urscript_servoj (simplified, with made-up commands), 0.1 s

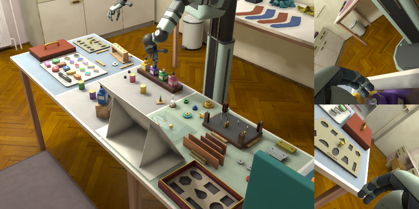R joints 145 50 -25 103 -13 8 -51, 473 -486 116, 9 -2 -100, 99 -8 9, 24, tips 12 21 105, 20 57 106, 5 58 106, -8 34 55. L joints 110 15 -8 72 -51 -56 -100, 482 224 92, 0 0 -100, 52 85 0, 33, tips 13 -17 105, 20 -62 105, 5 -62 105, -8 -35 49. Torso joints 742. Base. Camera 1173 1754 942, -35 -75 -56, -91 42 0
right: servoj([2.5300, 0.8732, -0.4305, 1.8004, -0.2217, 0.1361, -0.8906])
right: rq_move(179)
right: set_thumb([0.012, 0.021, 0.105])
right: set_index([0.020, 0.057, 0.106])
right: set_middle([0.005, 0.058, 0.106])
right: set_ring([-0.008, 0.034, 0.055])
left: servoj([1.9212, 0.2657, -0.1351, 1.2493, -0.8965, -0.9840, -1.7450])
left: rq_move(150)
left: set_thumb([0.013, -0.017, 0.105])
left: set_index([0.020, -0.062, 0.105])
left: set_middle([0.005, -0.062, 0.105])
left: set_ring([-0.008, -0.035, 0.049])
set_torso([0.742])
set_base([0.000, 0.000, 0.0000])

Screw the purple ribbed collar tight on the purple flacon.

right: rq_move(177)
right: set_middle([0.005, 0.059, 0.106])
left: servoj([2.0197, 0.3118, -0.1665, 1.4642, -0.7941, -0.6974, -1.5940])
left: rq_move(142)
left: set_thumb([0.013, -0.015, 0.105])
left: set_index([0.020, -0.063, 0.105])
left: set_middle([0.005, -0.063, 0.105])
left: set_ring([-0.008, -0.034, 0.054])
set_base([0.000, 0.000, 0.0001])
